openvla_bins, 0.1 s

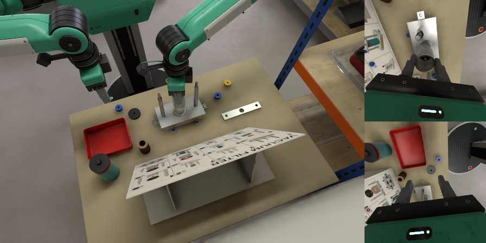R -225 -92 648, 3 46 89, -34 -83 44, 60. L -13 -88 727, 3 46 89, 0 -89 46, 43. Base. Camera 745, -3 -45 -89

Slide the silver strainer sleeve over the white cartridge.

128 128 128 128 128 128 139 128 132 136 128 128 128 76 128 128 128
